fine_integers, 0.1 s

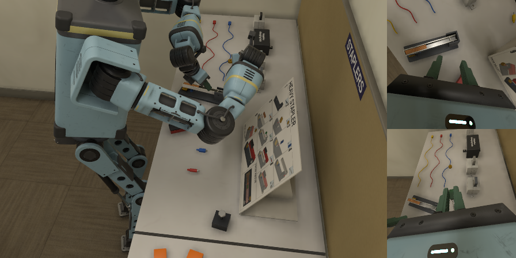R 537 43 213, 15 79 -60, 99 -13 7, 12. L 373 12 140, 46 22 -86, 44 -90 0, 43. Base. Camera 80 -1118 1087, 15 68 -72, 98 -22 0
53707,4344,21254,-17831,-16169,-9660,1156,37291,1189,13998,-28441,-6686,-7841,4338,0,0,0

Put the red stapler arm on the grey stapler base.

50527,5565,19648,-16198,-17426,-9231,691,34072,-2671,12106,-28851,-5866,-7767,4338,4,22,0
